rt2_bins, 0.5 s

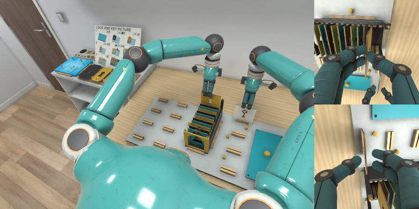R 590 -154 150, -10 0 -99, -99 0 10, 18, tips 0 -18 145, 12 17 147, -12 17 147. L 548 9 202, -11 -1 -99, 99 -2 -11, 0, tips 0 7 144, 12 -6 146, -12 -6 146. Base. Camera -70 -161 798, 56 43 -71, 47 -87 -16

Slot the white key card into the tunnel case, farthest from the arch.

0 128 128 112 128 128 128 240 128 132 128 128 124 128 128 124 128 129 128 93 128 128 128 255 128 128 128 128 128 128 128 128 128 128 128 128
